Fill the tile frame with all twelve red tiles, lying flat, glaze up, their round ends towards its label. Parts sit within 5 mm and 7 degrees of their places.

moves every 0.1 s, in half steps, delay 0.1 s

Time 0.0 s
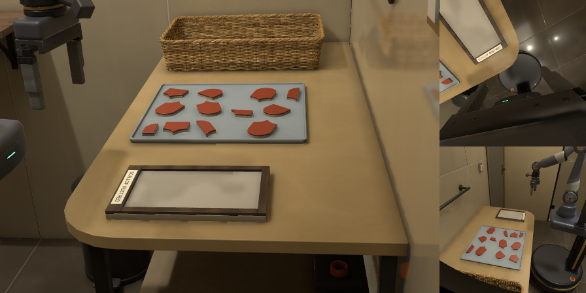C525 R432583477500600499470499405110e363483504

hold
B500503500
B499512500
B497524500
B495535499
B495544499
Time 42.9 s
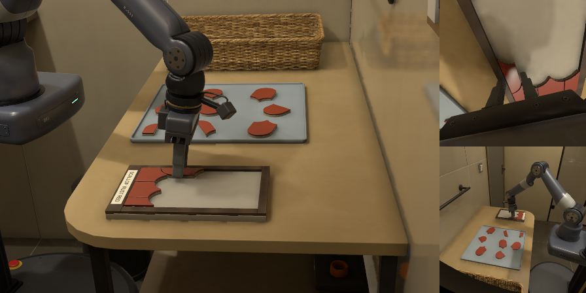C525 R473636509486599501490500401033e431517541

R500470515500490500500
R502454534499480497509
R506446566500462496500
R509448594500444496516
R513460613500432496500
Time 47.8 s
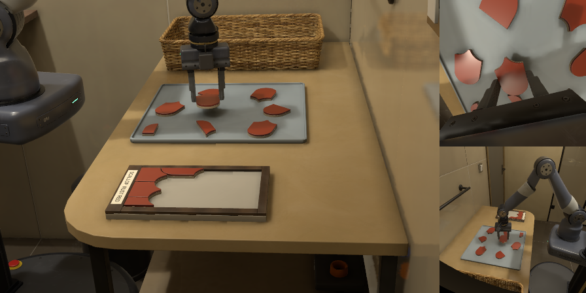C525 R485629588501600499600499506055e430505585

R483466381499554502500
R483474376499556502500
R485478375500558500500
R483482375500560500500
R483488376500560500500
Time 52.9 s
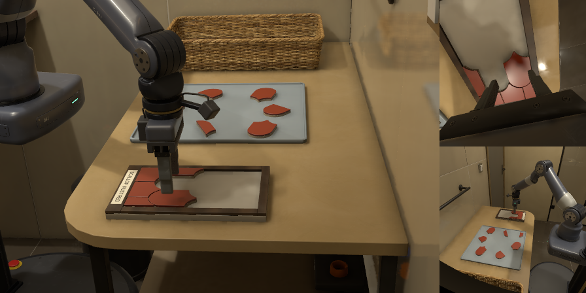C525 R471629489499600499496499400062e423517532

R488460615500468500500
R488468621500466500503
R486476625500464500500
R486482625502462501500
R485486627502462501500
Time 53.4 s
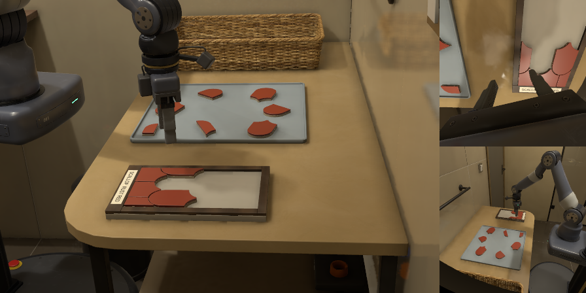C525 R468620521500600499528499404066e418501550

R487490628503462499500
R487496628503462499500
R488500626502464501500
R487506623502464501500
R487510628502462501500
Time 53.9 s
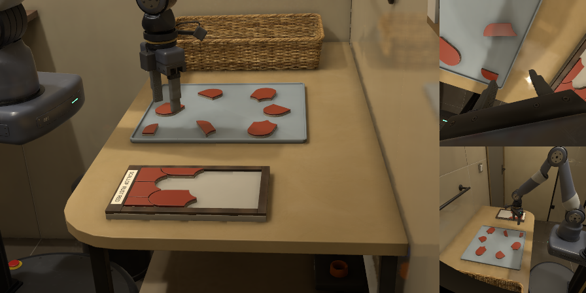C525 R465619556500600499560499420066e413494568

R488514626502462501500
R489520624503464499500
R490528616503466499500
R490536607500468500500
R495540576500478500500
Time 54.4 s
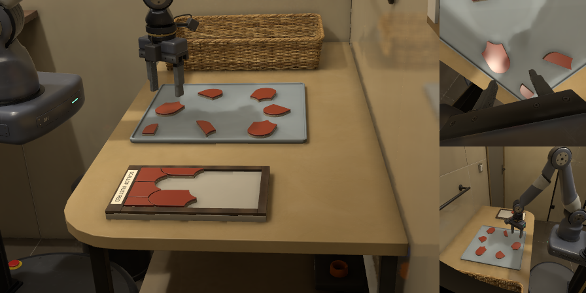C525 R462625589500600499583500445066e415494583

R497538547503486499500
R499526522
R499514506
hold
hold
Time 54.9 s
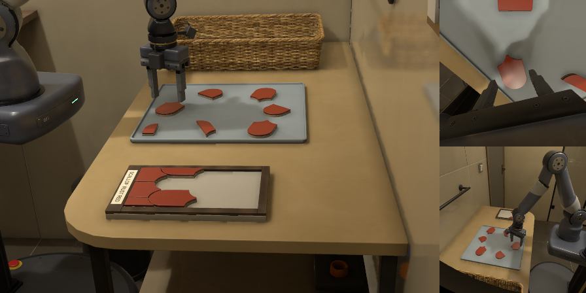C525 R462632599500600500588500453066e421498590

hold
hold
hold
R500500496
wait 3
R498512499498500499500
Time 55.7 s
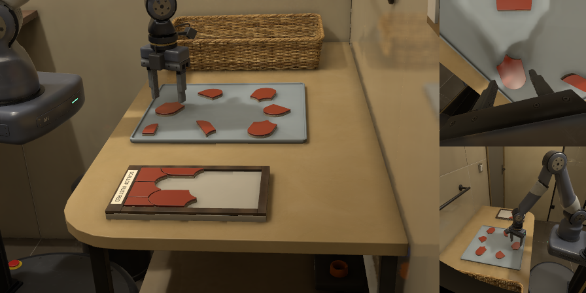C525 R462632598500600500588500453066e421498590

R498526499
R498526499
R498518499
R498510499
R498504499
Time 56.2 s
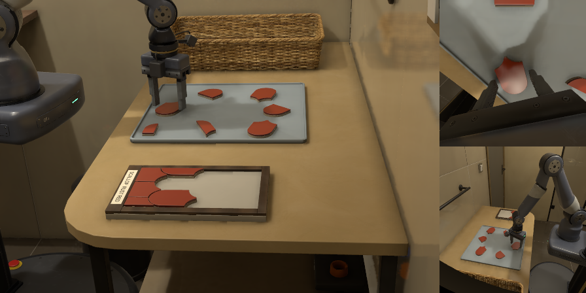C525 R462637598500600499588499453066e425501591

hold
hold
R500500500500500500479
hold
hold
hold
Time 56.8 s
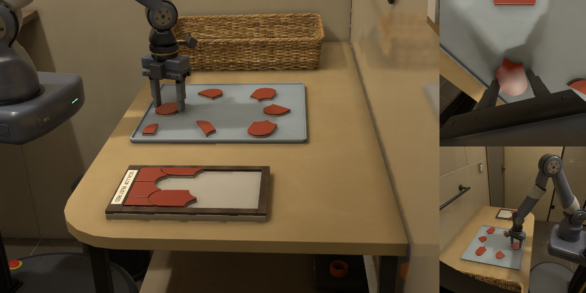C525 R462638599500600499588499453056e426502592

hold
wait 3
R499494497
R498486495
R498468484500504500500
R501452468500512500500
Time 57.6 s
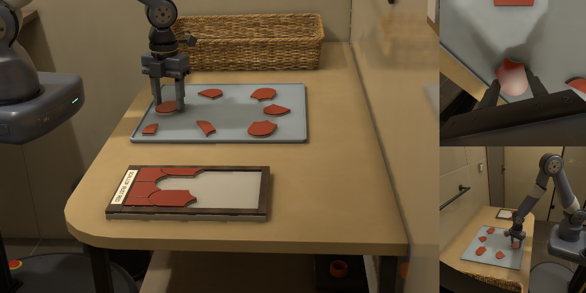C525 R462636598500600499588499452055e425501591

R506446437500522500500
R510448408500530500500
R513458387500536500500
R513466377500540500500
R514474375500542500500
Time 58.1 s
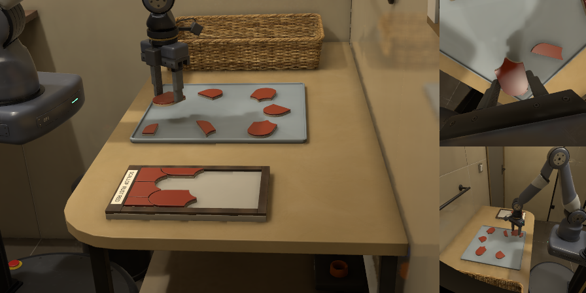C525 R464623575500600500573500431055e416495580

R515480373498544499500
R515488373497544501500
R515494373499542502500
R515500373500542500500
R514506370498542499500
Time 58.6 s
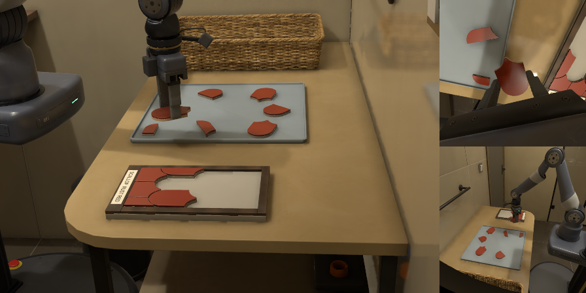C525 R468619541499600500539500408055e416496564

R515512373498542499500
R514518375500542500500
R513528381500540500500
R513538392498536499500
R509542421498526499500
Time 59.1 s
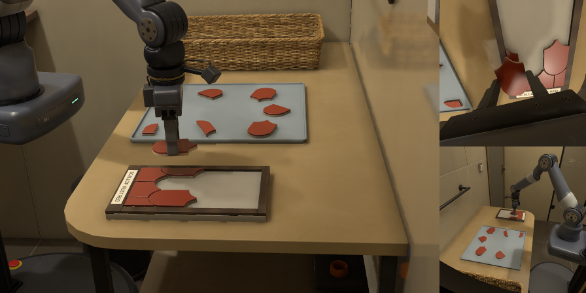C525 R472625507500600501501501400055e421506545

R506538452498516499500
R503526479498508499500
R501512494
hold
hold
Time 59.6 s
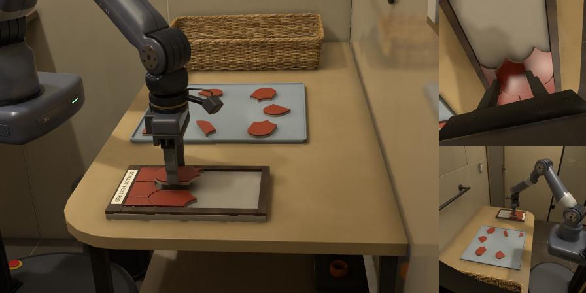C525 R473632497500600500490500400055e425514537

R499498502
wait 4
R498498504
hold
hold
hold
R498502499
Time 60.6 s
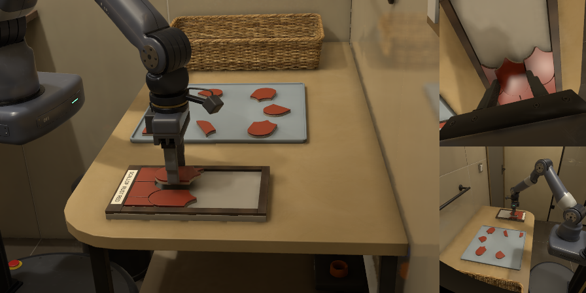C525 R473632498500600500490500400055e425514537

R498506499499500502500
R500510500
R500510500
R498508499
R497504501
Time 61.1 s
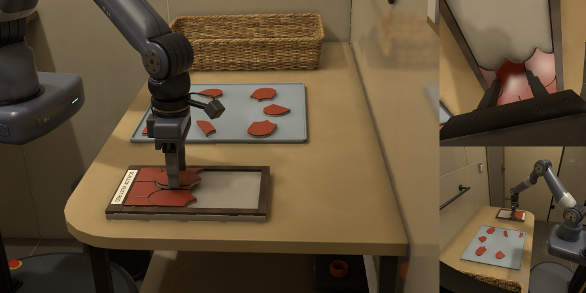C525 R473635498499600500490499400055e426516536

R497502501
R497502501
R497502501
hold
hold
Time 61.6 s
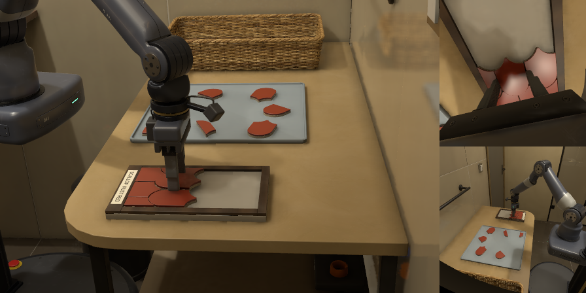C525 R473636498499600500490499400055e426516536

hold
R497498501500500500510
R497498501500500500507
hold
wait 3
R500494500
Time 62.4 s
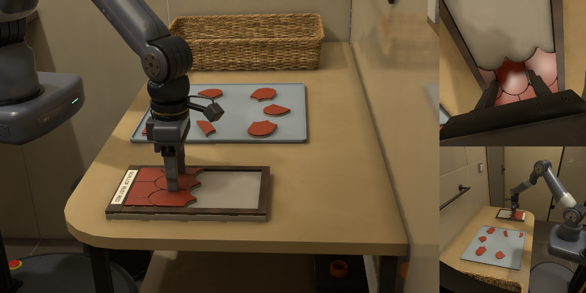C525 R473636498499600500490500400062e426516536

R501486503
R504470515500506500500
R510456533500514500500
R521452562500526500500
R532454586500538500503
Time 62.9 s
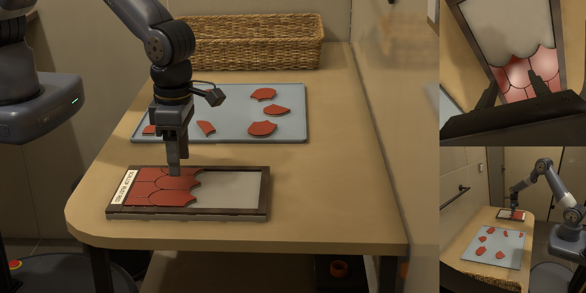C525 R475629503499600500483499402062e425513539

R539462605500546500500
R542470613502550501504
R543478615502552501500
R544482618500554500500
R543486615500552500500
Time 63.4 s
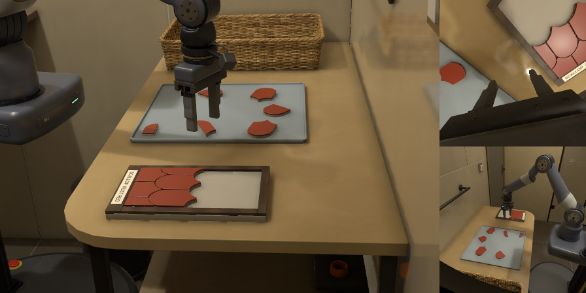C525 R487620532499600500441499419067e427506556

R544488618503552499500
R545492616503552499500
R545496616500554500500
R545500616500554500500
R543502615500552500500
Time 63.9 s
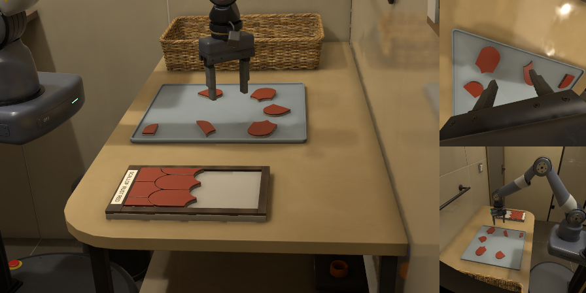C525 R500618565499600499409499458067e432507571

R543508615500552500500
R545510616503552499500
R545514616503552499500
R543518611500552500500
R542528608500550500500
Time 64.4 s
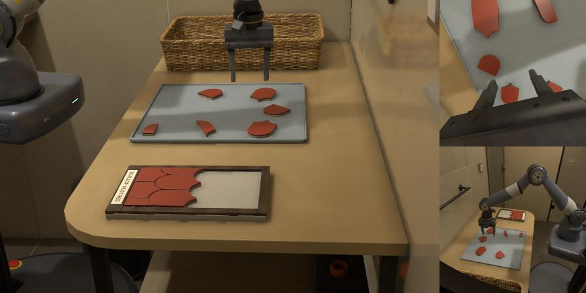C525 R513621597499600500400499505067e440515587

R538534598501544498500
R527536571501532498500
R516534542501520498500
R505524518500510500500
R500510504
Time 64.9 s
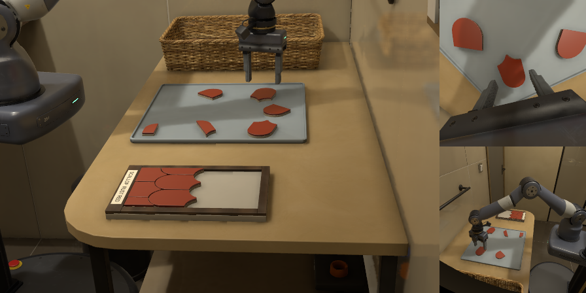C525 R521631617500600500407500536067e448529599

hold
R499498497501500498500
hold
hold
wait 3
R497498497
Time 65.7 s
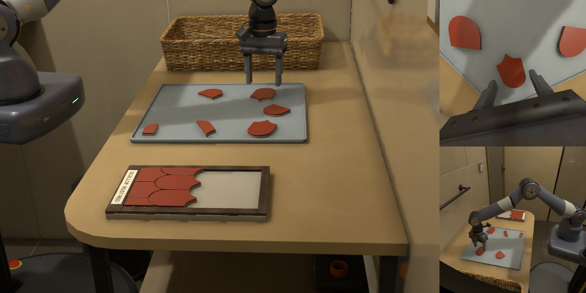C525 R521632617500600500407500536067e449530600

hold
hold
hold
R498514499
R499528497
R499528497500498500500
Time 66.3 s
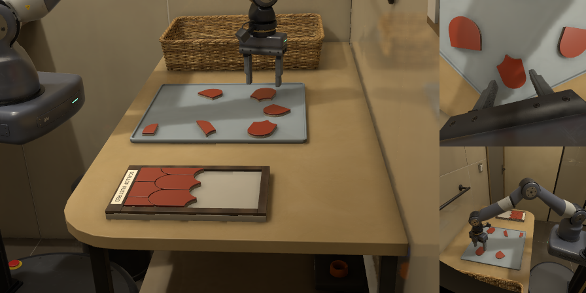C525 R521633617500600500407500536067e449531600

R496518498
R496508498
R498502499
hold
hold
